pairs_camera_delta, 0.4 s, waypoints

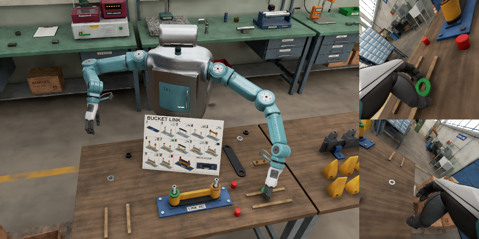R -455 45 1411, -2 79 61, -23 59 -77, 57, tips 15 11 124, 24 83 126, 7 83 125. L 438 361 1325, -2 78 62, 35 -58 73, 62, tips 15 -9 125, 24 -85 126, 6 -85 126. Base. Camera 1118, 2 -79 -62

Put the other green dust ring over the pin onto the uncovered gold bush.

R: position x=+0 y=+0 z=+0 rotation rx=+0.1 ry=-0.2 rz=-0.1 grip=-1 thumb thumb_x=+0 thumb_y=+0 thumb_z=+0 index index_x=+0 index_y=+0 index_z=+0 middle middle_x=+0 middle_y=+1 middle_z=+1 | L: position x=+0 y=+0 z=+0 rotation rx=-0.7 ry=-0.3 rz=-0.3 grip=-9 thumb thumb_x=+0 thumb_y=-4 thumb_z=+0 index index_x=+0 index_y=+4 index_z=+0 middle middle_x=+0 middle_y=+5 middle_z=+0 | base forward=+0 left=+0 turn_left=+0.0
